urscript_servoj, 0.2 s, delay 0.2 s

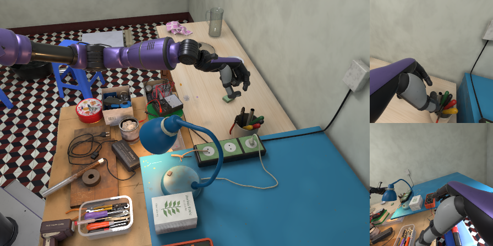R joints 54 37 -48 102 -91 47 -146, 748 -20 375, -29 77 -57, 91 41 10, 168, tips 26 -19 216, 37 182 218, 7 183 219, -22 184 213, -49 181 180. L joints 18 55 12 77 27 -56 81, 808 1052 256, 64 -8 -77, -16 -99 -2, 12, tips 30 -55 195, 30 -110 198, 11 -76 130, -17 -71 115, -37 -68 104. Torso joints 415. Camera 1103 37 1142, -35 58 -74, 85 53 2
servoj([0.9382, 0.6449, -0.8358, 1.7774, -1.5944, 0.8163, -2.5547]) # right
rq_move(0) # right
set_thumb([0.026, -0.019, 0.216]) # right
set_index([0.037, 0.182, 0.218]) # right
set_middle([0.007, 0.183, 0.219]) # right
set_ring([-0.022, 0.184, 0.213]) # right
set_little([-0.049, 0.181, 0.180]) # right
servoj([0.3117, 0.9623, 0.2093, 1.3523, 0.4716, -0.9827, 1.4057]) # left
rq_move(236) # left
set_thumb([0.030, -0.055, 0.195]) # left
set_index([0.030, -0.110, 0.198]) # left
set_middle([0.011, -0.076, 0.130]) # left
set_ring([-0.017, -0.071, 0.115]) # left
set_little([-0.037, -0.068, 0.104]) # left
set_torso([0.415])

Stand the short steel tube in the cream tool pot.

servoj([0.9376, 0.6469, -0.8369, 1.7822, -1.6034, 0.8117, -2.5464]) # right
set_thumb([0.026, -0.018, 0.216]) # right
servoj([0.2395, 0.9932, 0.2791, 1.4166, 0.5478, -1.0317, 1.3766]) # left
set_middle([0.011, -0.077, 0.130]) # left
set_ring([-0.017, -0.071, 0.116]) # left
